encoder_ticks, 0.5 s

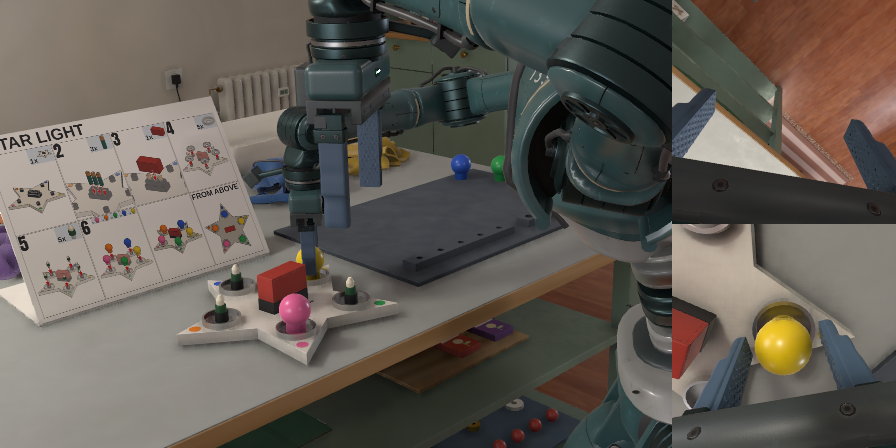R joints 71 43 -77 96 -104 90 37, 484 -207 54, 1 0 -100, 24 -97 0, 58. L joints 10 114 23 127 -50 100 -137, 269 318 329, 0 0 -100, 0 100 0, 110. Torso joints 414. Base. Camera 71 1070 562, 26 -91 -32, -96 -26 -5
2852,2538,1168,3135,861,3077,2468,58,2165,3348,2307,3493,1476,3181,492,110,414,0,0,2048

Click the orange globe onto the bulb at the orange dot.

2881,2571,1190,3171,894,3116,2469,58,2165,3349,2308,3494,1477,3180,493,110,414,0,0,2048
